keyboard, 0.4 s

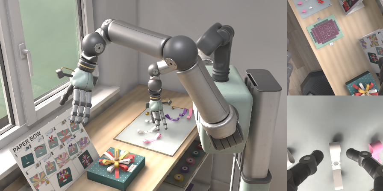R 61 1111 1859, 2 100 -9, 33 -9 -94, 33, tips 0 -27 145, 23 100 131, 0 24 147, -23 102 129. L -249 617 1122, -37 90 -23, -52 0 85, 126, tips 0 76 145, 23 -74 147, 0 -74 147, -23 -74 147. Base. Camera 1167, 0 45 89, 100 1 0

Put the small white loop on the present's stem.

R> f22 s3 x18 thumb 0 5 0 index 0 -1 1 middle 0 -6 -1 ring 0 -1 1
